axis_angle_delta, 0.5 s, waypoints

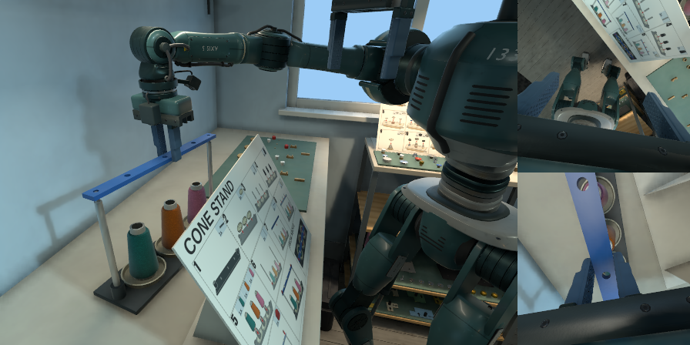R 615 -240 1063, -4 -4 -100, -67 74 0, 26. L 352 -9 1257, 0 0 -100, 0 -100 0, 110. Base. Camera 689 363 1295, -38 -82 -42, -91 41 3

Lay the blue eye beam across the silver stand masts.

right position: 0.0 0.1 -0.9; gripper: 1.5
left position: 0.0 0.0 0.0
base: 0.0 0.0 0.0
